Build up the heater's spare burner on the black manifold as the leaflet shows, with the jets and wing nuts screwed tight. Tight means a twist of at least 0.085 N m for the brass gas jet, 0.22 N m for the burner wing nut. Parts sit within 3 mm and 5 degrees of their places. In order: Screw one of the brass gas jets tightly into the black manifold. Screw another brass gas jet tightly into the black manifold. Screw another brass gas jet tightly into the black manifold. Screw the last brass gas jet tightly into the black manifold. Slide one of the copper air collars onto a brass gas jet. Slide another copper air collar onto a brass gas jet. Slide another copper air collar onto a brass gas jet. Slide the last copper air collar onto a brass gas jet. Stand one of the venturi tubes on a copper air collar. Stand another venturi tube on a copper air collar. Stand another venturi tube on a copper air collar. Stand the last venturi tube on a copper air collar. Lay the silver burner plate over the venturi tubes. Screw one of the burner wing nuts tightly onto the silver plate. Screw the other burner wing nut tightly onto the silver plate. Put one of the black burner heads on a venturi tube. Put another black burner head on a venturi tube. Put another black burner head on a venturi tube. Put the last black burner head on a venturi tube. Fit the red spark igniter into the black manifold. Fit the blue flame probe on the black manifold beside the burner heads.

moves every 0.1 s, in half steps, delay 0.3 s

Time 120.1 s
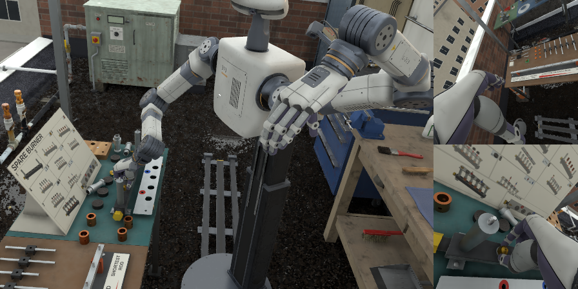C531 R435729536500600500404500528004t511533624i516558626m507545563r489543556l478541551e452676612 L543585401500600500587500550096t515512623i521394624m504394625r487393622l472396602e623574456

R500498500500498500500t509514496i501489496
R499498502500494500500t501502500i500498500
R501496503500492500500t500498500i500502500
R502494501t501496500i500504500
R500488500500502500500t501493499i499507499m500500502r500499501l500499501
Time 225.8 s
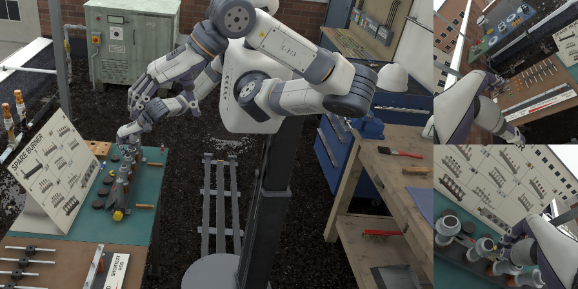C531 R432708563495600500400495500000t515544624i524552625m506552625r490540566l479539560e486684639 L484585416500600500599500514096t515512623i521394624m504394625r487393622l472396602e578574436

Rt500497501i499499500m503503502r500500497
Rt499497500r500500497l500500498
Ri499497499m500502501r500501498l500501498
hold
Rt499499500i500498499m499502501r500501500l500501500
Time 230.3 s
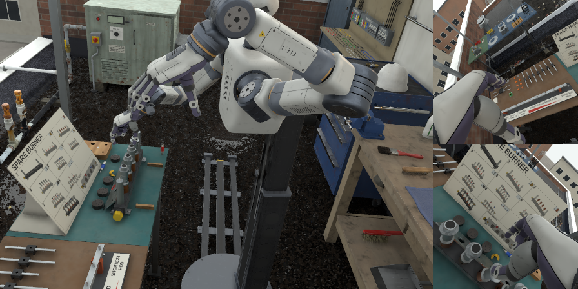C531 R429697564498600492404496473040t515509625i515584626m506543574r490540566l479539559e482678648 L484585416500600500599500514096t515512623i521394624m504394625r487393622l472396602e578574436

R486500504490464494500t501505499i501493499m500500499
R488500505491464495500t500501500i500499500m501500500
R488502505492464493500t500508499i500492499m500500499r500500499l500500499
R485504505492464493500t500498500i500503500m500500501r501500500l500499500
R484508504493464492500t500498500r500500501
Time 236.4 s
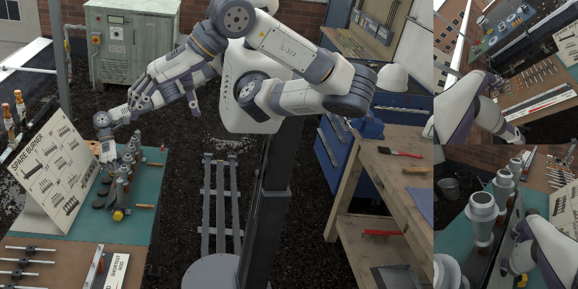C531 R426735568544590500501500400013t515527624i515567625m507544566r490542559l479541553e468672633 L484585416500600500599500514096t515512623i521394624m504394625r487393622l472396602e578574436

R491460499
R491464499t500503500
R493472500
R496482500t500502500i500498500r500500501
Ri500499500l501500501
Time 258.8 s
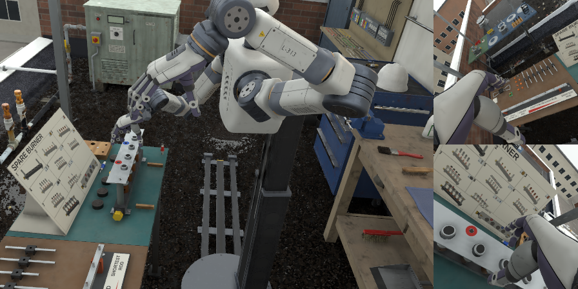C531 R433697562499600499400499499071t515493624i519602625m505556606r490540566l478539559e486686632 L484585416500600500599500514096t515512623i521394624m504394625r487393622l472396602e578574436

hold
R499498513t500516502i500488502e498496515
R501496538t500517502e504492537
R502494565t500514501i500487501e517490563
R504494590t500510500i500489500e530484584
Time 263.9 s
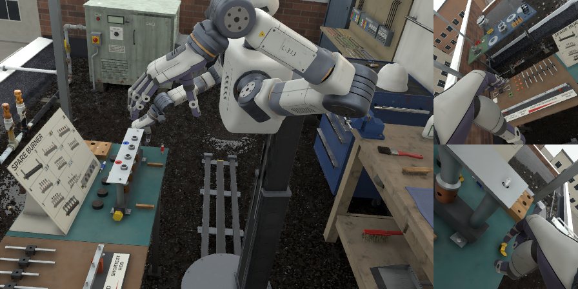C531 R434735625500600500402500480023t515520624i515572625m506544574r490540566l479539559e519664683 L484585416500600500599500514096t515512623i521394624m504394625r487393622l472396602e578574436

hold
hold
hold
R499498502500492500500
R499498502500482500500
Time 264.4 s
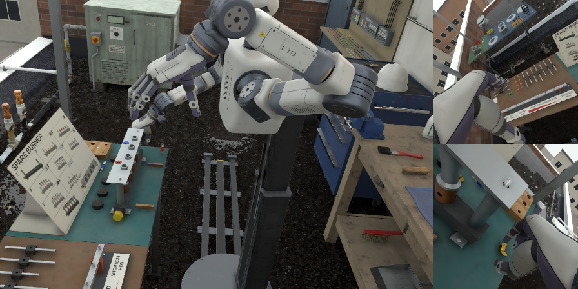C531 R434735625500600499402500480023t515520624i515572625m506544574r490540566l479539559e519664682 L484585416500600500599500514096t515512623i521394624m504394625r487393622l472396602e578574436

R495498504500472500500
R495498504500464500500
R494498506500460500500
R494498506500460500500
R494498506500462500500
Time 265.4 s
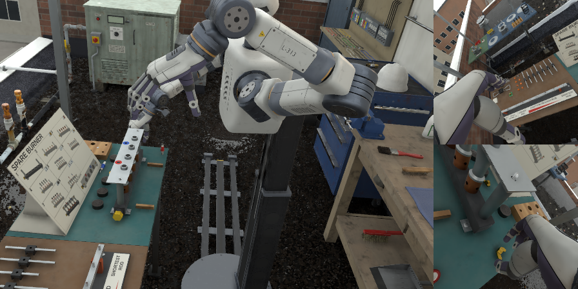C531 R433734627500600500422500437023t515520624i515572625m506544574r490540566l479539559e508649689 L484585416500600500599500514096t515512623i521394624m504394625r487393622l472396602e578574436

R497498501498462499500
R497496501498460499500
R496496502500460500500
R496498502500460500500
R496500502500460500500
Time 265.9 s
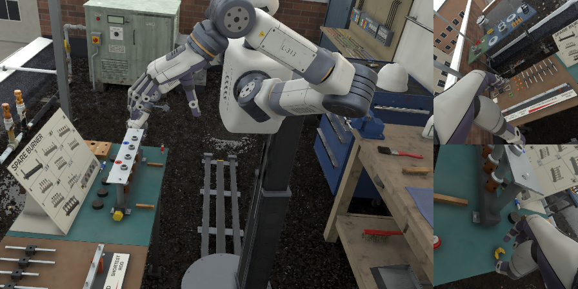C531 R432734628500600500449500414023t515520624i515572625m506544574r490540566l479539559e503647688 L484585416500600500599500514096t515512623i521394624m504394625r487393622l472396602e578574436

R494500506500462500500
R493500505500462500500
R493502508500460500500
R491504508500460500500
R491508508500462500500
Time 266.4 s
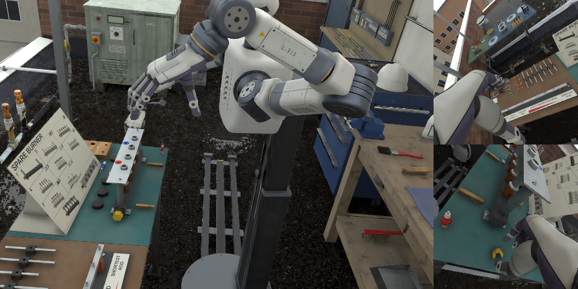C531 R431733629500600500482500402023t515520624i515572625m506544574r490540566l479539559e498651685 L484585416500600500599500514096t515512623i521394624m504394625r487393622l472396602e578574436

R491508508503462499500
R490508510503464499500
R491508508500470500500
R493508508500478500500
R497504505500488500500
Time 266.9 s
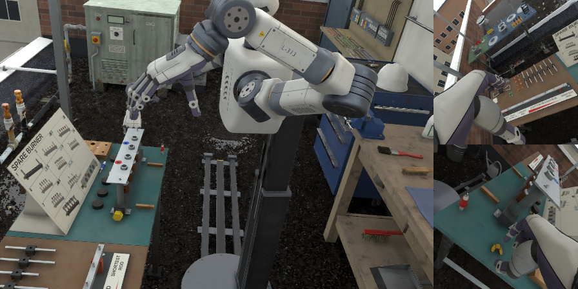C531 R429735631500600500517500402023t515520624i515572625m506544574r490540566l479539559e491656679 L484585416500600500599500514096t515512623i521394624m504394625r487393622l472396602e578574436

hold
hold
hold
R501512503
R502522504500502500500
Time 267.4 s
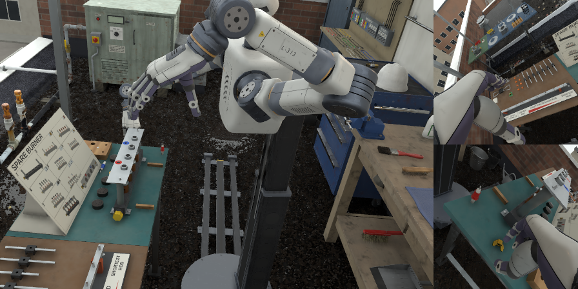C531 R427736633500600500534500406023t515520624i515572625m506544574r490540566l479539559e487658675 L484585416500600500599500514096t515512623i521394624m504394625r487393622l472396602e578574436

R502520504
R500512500
hold
Ri500501501
R502506497
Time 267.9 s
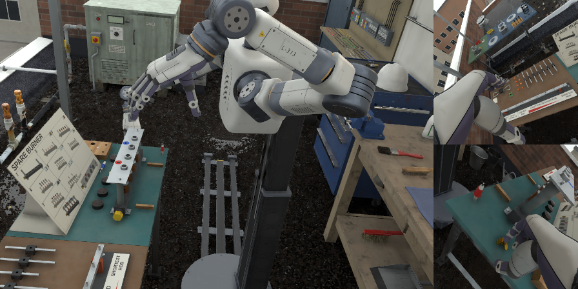C531 R427739633500600499533499406023t515520624i515572625m506544574r490540566l479539559e487659674 L484585416500600500599500514096t515512623i521394624m504394625r487393622l472396602e578574436

R501506494
R503506490i500503501
R504506489
R507508488i499505501
R504508489
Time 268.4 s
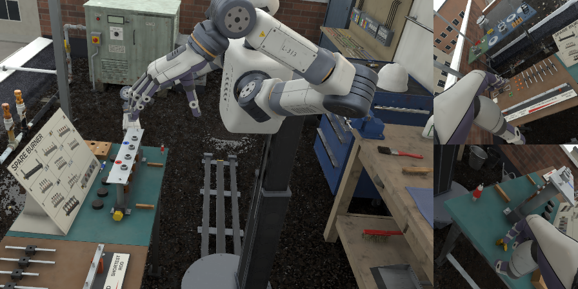C531 R428739632500600499533499406021t515520624i515570625m506544574r490540566l479539559e487659674 L484585416500600500599500514096t515512623i521394624m504394625r487393622l472396602e578574436

R503506490
R503506490
R506506490i500499499
R506504490
R504502489i500498499
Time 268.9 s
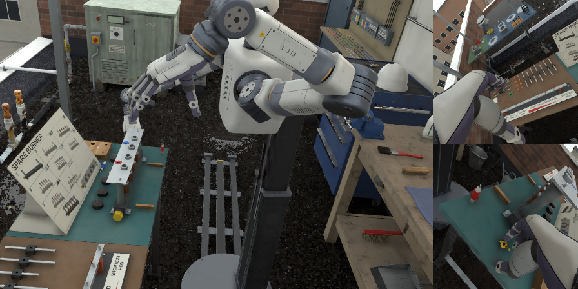C531 R429740629500600499533499406024t515520624i515575626m506544574r490540566l479539559e487660673 L484585416500600500599500514096t515512623i521394624m504394625r487393622l472396602e578574436

R505496487
R503480490i500499500
R501464498e500478516
R500470500
hold
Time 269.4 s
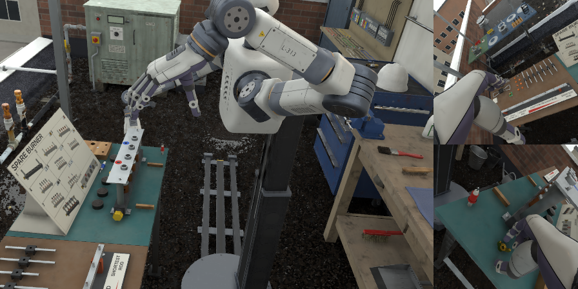C531 R430740626500600500533500406023t515520624i515573625m506544574r490540566l479539559e488661673 L484585416500600500599500514096t515512623i521394624m504394625r487393622l472396602e578574436

hold
hold
R499498495500506500500t500505500i500496500
R499496490500514500500
R501496491500516500500i500496500
R500498496500514500500t501500500i500499500
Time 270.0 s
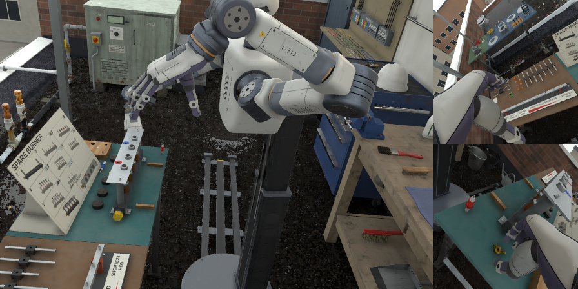C531 R430736626500600500533500406023t515520624i515573625m506544574r490540566l479539559e488658676 L484585416500600500599500514096t515512623i521394624m504394625r487393622l472396602e578574436

R501498498500510500500t501507499i501492499m500500499r500500499
Rt500502500i500497500m501500500r500500499
Rt501510498i501490498m500500499r500500499l500500499
Rt499498500i499502500m500500501r500500501l500499500
R498502499r500500501l500500501
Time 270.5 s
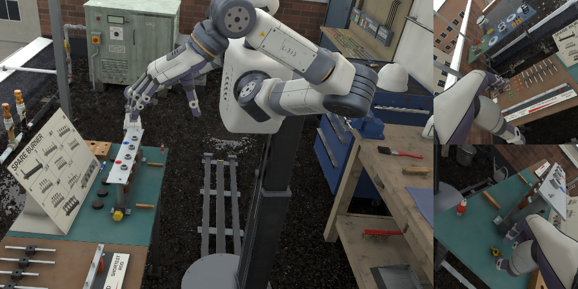C531 R430735624500600500522500402015t515526624i516568625m506543574r490540566l479539559e490657677 L484585416500600500599500514096t515512623i521394624m504394625r487393622l472396602e578574436

R500514500l500500501
R500524500t500498501
R500532500i500500501
R500532500
R501526498
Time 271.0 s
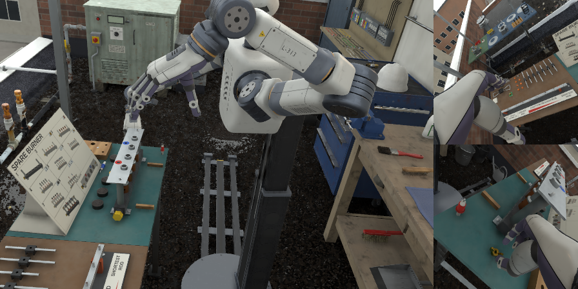C531 R430736624500600500522500402013t515527624i515566625m506544575r490540566l479539560e490658677 L484585416500600500599500514096t515512623i521394624m504394625r487393622l472396602e578574436

R500518500
R500510500
hold
Rt500501500
hold
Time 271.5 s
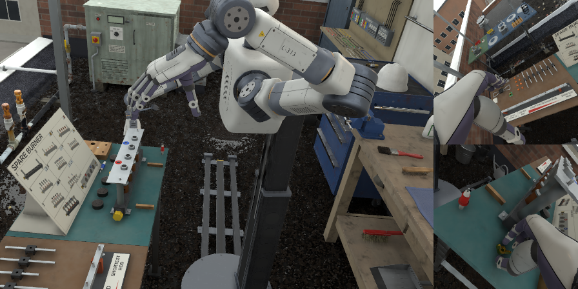C531 R430743624500600500522499402013t515526625i515566626m506543575r490540566l478539560e489661674 L484585416500600500599500514096t515512623i521394624m504394625r487393622l472396602e578574436

Rt500506500i500494500
hold
Rt500506500i500493500
Rt500505499i501492499
Rt500505500i501492499
Rt500501500i501495499
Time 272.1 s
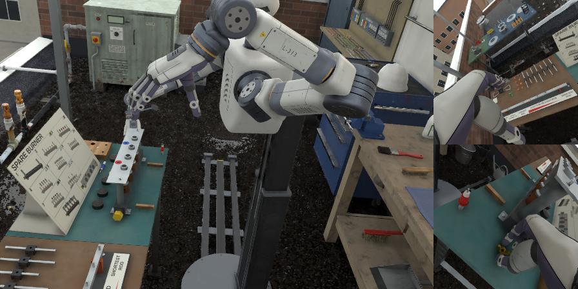C531 R430743624500600499522499402007t515531625i515564626m506543575r490540566l478539560e489661674 L484585416500600500599500514096t515512623i521394624m504394625r487393622l472396602e578574436

Rt501505498i502491497m500500499r500500499l500500499
Rt501511496i502485495m500500497r500500497l501500497
R500502504t502515495i503483494
R500480504m500500497r500500497l501501497
R500452504m500500497r500500497l501500497
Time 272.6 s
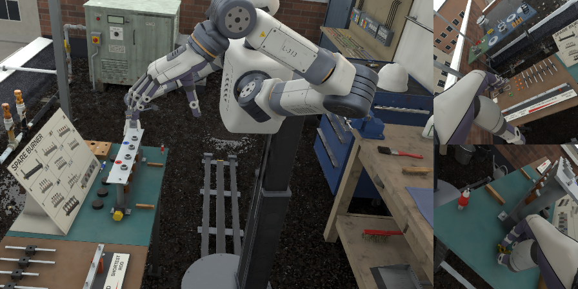C531 R430743624500600499522499402004t515533624i516560626m506544574r490540566l478539559e489661674 L484585416500600500599500514096t515512623i521394624m504394625r487393622l472396602e578574436

R498420511500502500500t501510497i501490497m500500497r500500497l500500498
R501402519t501507498i500494498m500500497r500500497l500500498
R502392517500502500500t501508498i500493498m500500497r500500497l500501498e511442541
R503390506500502500500m500500497r500501498e508442534
R505398480t501509497i501491497m500500497r500501498l500501498
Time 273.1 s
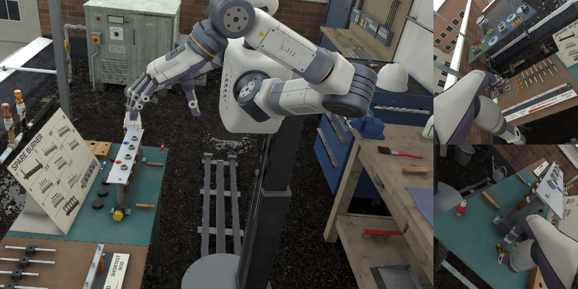C531 R430731626500600500521500402003t515533624i516559626m507544569r490540561l479540555e491657678 L484585416500600500599500514096t515512623i521394624m504394625r487393622l472396602e578574436

R509408452498502499500t501510497i502489497m500500497
R514430427t501509497i501490497r500501498
R516452417500504500500t501507498i501493498m500501499
R514478423r499502500
R512494440498504499500m500500501
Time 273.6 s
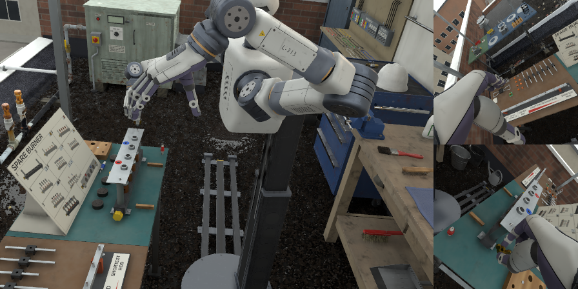C531 R432705621500600500519500402003t515534624i516560626m507544565r490541558l478541552e492645685 L484585417500600500599500514096t515512623i521394624m504394625r487393622l472396602e578574436

R507504467r500501501l500500501
R502504489
hold
hold
R499502502
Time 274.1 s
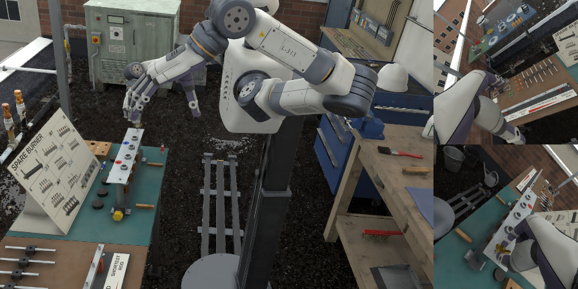C531 R435701606500600499517499401004t515533624i515560626m507544565r490543558l478541552e489647682 L484585416500600500599500514096t515512623i521394624m504394625r487393622l472396602e578574436

R499506502
R499510502
R502514501
R502512501
R500510500
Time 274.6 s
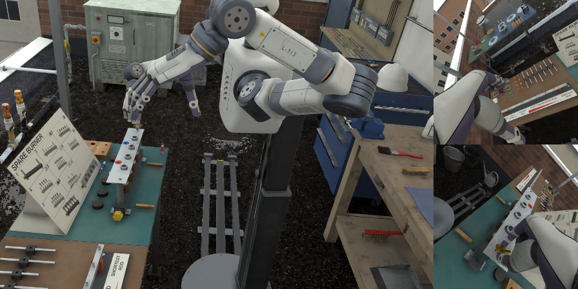C531 R435701606500600499517499401004t515533624i515560626m507544565r490543558l478541553e489648682 L484585416500600500599500514096t515512623i521394624m504394625r487393622l472396602e578574436

R500508500
R500508500i501492497
R499504502t501508498i502490497r500500499
R499502502500502500500m500500499l500500499
R499502502500516500500t501510497i502489497
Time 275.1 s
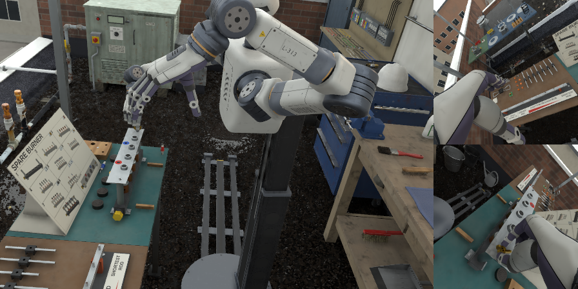C531 R435704606500600499517499401003t515534624i515560626m507544565r490543558l478541553e489649682 L484585416500600500599500514096t515512623i521394624m504394625r487393622l472396602e578574436

R501502503500530500500t501511497i501488496m500501498r500500499l500501499
R501502503500538500500t502512496i502486495
R500502504500540500500t502513496i502485495
R498502503500540500500t504514496r499501499
R498502503500540500500
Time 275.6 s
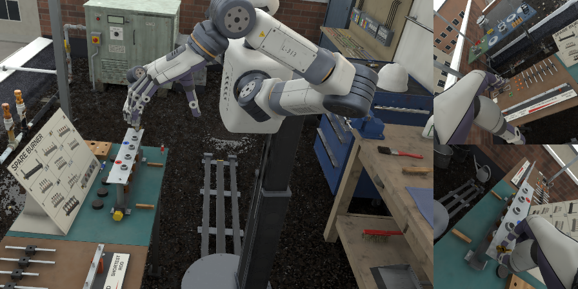C531 R435704606500600499503499400003t514534624i516560626m507545564r490543557l478542552e491648683 L484585416500600500599500514096t515512623i521394624m504394625r487393622l472396602e578574436

R498502503500540500500i503484495
R498502503502540501500
R499502502502540501500
R501502503500538500500e510486510
R501502503500524500500
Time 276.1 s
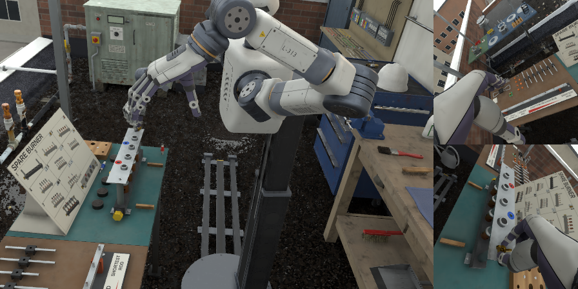C531 R435704606500600499468499405003t515535624i516560626m507545563r489543556l478542551e496644687 L484585416500600500599500514096t515512623i521394624m504394625r487393622l472396602e578574436

R500500504500510500500
R498498503
R499494502
hold
hold
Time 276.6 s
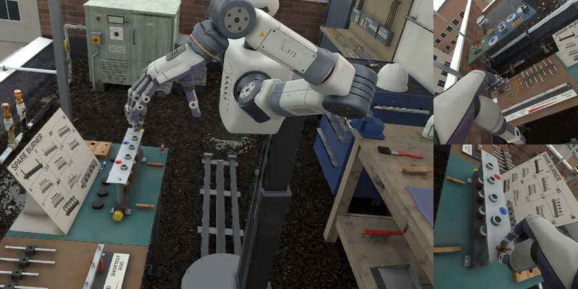C531 R435704606500600499448499415003t515535624i517560626m507545563r489543556l478542551e499642689 L484585416500600500599500514096t515512623i521394624m504394625r487393622l472396602e578574436

hold
R502500501
hold
hold
Rt504513496
hold
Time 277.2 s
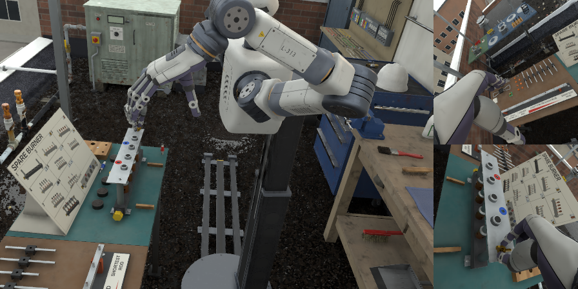C531 R435704606500600499448499415003t515535624i517560626m507545563r489543556l478542551e499642689 L484585416500600500599500514096t515512623i521394624m504394625r487393622l472396602e578574436

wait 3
Rt505512496i502484494
Rt502506498i500492497
R501496503t499500500i500501500
Rt500498500i500502500
R500496500t500496500i500504500
Rt500489500i499510499m500499503r500498502l500499502
R500500500501500498500t500491500m500499506r500499503l500499503
R500500504i499505499r500498507l501498505
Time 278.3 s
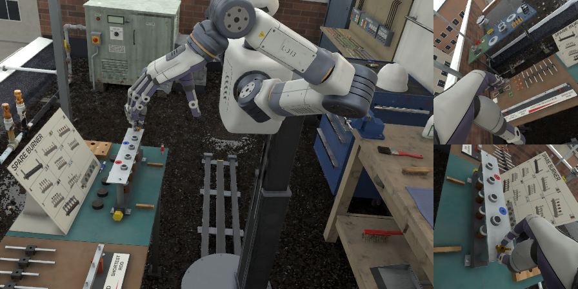C531 R435703606500600499448499415006t515534624i517563627m507545563r489543556l478542551e499641689 L484585416500600500599500514096t515512623i521394624m504394625r487393622l472396602e578574436

R497498512500498500500i499500500m499500506r500500504l501500503
R493498521500494500500m499500505r500500504l501498503
R490500529500488500500i500498500m500500502r500500502l501499503
R495500532500486500500m500500502r500500502
R504500530500486500500m500500502r500500502
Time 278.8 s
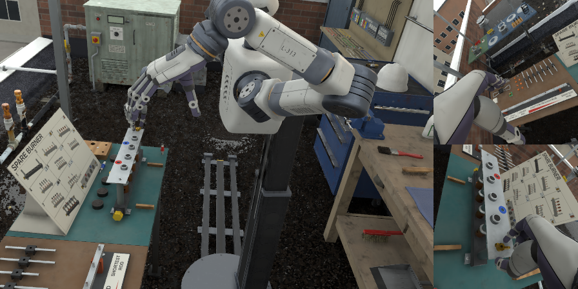C531 R435703608500600500449500414019t515524624i515571626m506544571r490541562l478540556e499641690 L484585416500600500599500514096t515512623i521394624m504394625r487393622l472396602e578574436

R513500526500486500500l500500501
R523502520500486500500i500495499r500499501
R529502510500484500500i500494499
R532502497500484500500i500493499
R527500485501484498500i501494499
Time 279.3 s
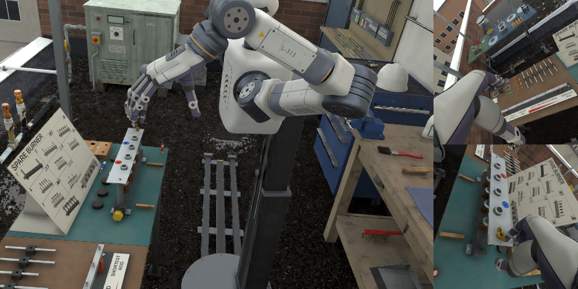C531 R435703615500600500460500408020t515524624i515574626m506544574r490541565l478539559e501637692 L484585416500600500599500514096t515512623i521394624m504394625r487393622l472396602e578574436

R521502475501484498500i501495499
R507502467500484500500i501498500
R497502466500484500500
R485502470501484498500i500504501
R475502479501484498500i499506501
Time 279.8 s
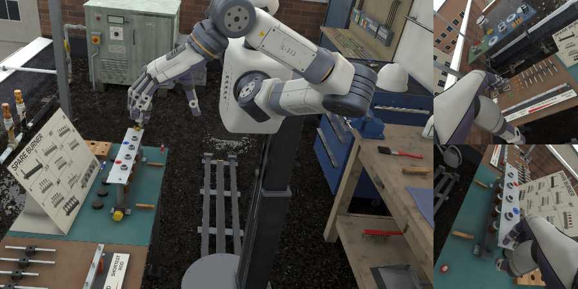C531 R440703613500600500473500404015t515524624i515565624m506544574r490541566l478539559e502636692 L484585417500600500599500514096t515512623i521394624m504394625r487393622l472396602e578574436

R467502490500484500500i499508501
R463500500500486500500i499508501
R467502513500486500500i498506501
R473502524500486500500i498504501
R483502529502486501500
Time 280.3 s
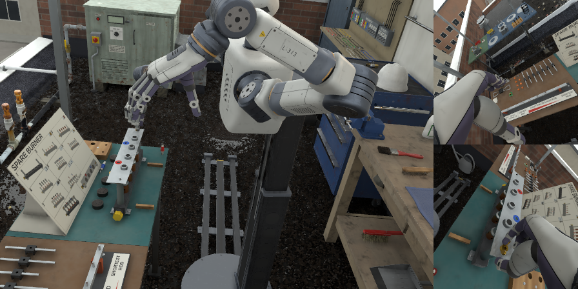C531 R436703608500600500487500401017t515524624i516568625m506544574r490541566l478539559e495643687 L484585416500600500599500514096t515512623i521394624m504394625r487393622l472396602e578574436

R495500532502486501500i499498500
R509500528500486500500i500495499
R518500524500484500500i500493499
R524502514500484500500i501492499
R531502502501484498500i501491499
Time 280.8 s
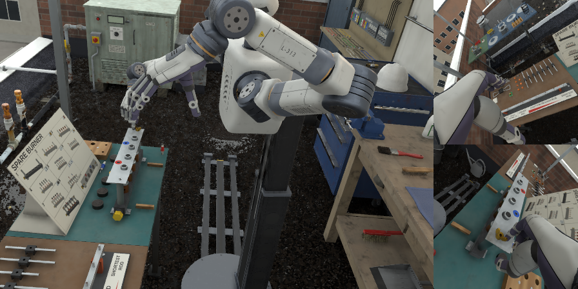C531 R431703614500600500500500400022t515524624i514577626m506544574r490541566l478539559e493645685 L484585416500600500599500514096t515512623i521394624m504394625r487393622l472396602e578574436

R531504490501484498500i501493499
R528504479501484498500i501495499
R517502471501484498500i501499500
R504502465500484500500i500502501
R488502468500484500500i500505501
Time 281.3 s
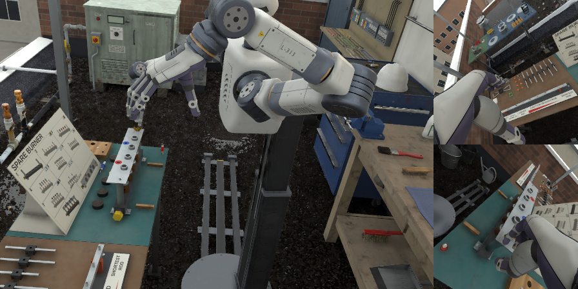C531 R437703615500600500513500401016t515524624i515566625m506544574r490541566l478539559e494643687 L484585417500600500599500514096t515512623i521394624m504394625r487393622l472396602e578574436

R479502472500484500500i499506501
R472502481500486500500i499507501
R466502492500486500500i499507501
R465502505500486500500i499506501
R468500516502486501500i499503500
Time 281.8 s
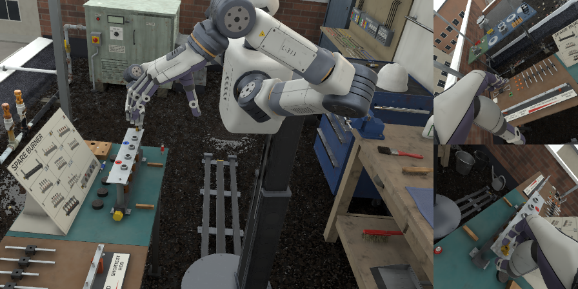C531 R436703608500600500527500404016t515524624i516566625m506544574r490541566l478539559e489648682 L484585416500600500599500514096t515512623i521394624m504394625r487393622l472396602e578574436

R477500524502486501500i499499500
R490502529500486500500
R504500530500486500500i499494499
R513500526502484501500i500492499
R524502518503484499500i501491499
